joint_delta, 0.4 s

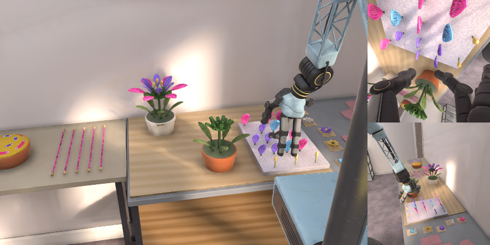R joints 0 40 -3 120 75 26 92, 679 74 150, 23 38 -89, -93 -18 -32, 44, tips 0 -44 176, 30 125 157, 0 24 178, -30 124 157. Torso joints 597. Camera -433 467 864, 86 -6 -51, -9 -100 -3

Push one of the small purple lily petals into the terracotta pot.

R473536483494490491596478t500519500m500496500r500499501
